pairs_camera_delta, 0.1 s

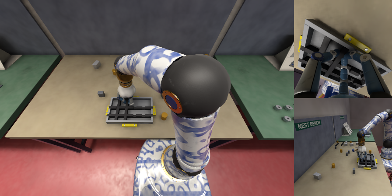R -109 22 628, -7 61 79, 100 3 6, 8, tips 0 -17 146, 6 8 142, -5 8 142. Base. Head 0 55. Camera 1416, 0 -57 -82

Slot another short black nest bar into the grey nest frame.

position x=+0 y=+1 z=+1 grip=-8 thumb thumb_x=+0 thumb_y=-1 thumb_z=+0 index index_x=+1 index_y=+0 index_z=+0 middle middle_x=-1 middle_y=+0 middle_z=+0 | base forward=+0 left=+0 turn_left=+0.0 | head pan=-0.1 tilt=-0.1
